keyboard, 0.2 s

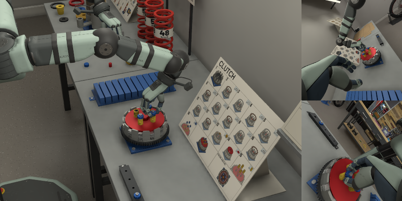R 1 934 1278, 0 100 0, -92 0 -38, 15, tips 12 26 104, 21 52 105, 5 54 105, -8 36 47. L -153 801 1535, 4 97 -26, -76 20 62, 29, tips 13 -18 105, 20 -60 105, 5 -60 106, -8 -34 55. Base. Camera 1054, -1 57 82, 100 1 0

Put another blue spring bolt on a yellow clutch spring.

R> d1 s1 e25 x14 thumb 1 0 0 middle -1 -1 -1 L> x1
